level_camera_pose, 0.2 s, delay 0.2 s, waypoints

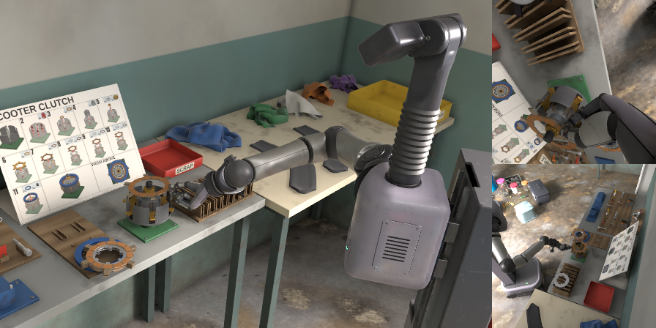R -116 790 1319, -95 -1 32, -4 99 -11, 0, tips 14 33 104, 15 44 106, 6 38 52, -8 37 47. Base. Camera 919, 5 47 88, 100 -10 0
R471698580405499532496599489000t500500500i500500500m500500500r500500500 B500500500

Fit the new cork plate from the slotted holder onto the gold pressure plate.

R471704580405499532496599489000t502511496i501488495m500499501r500499500
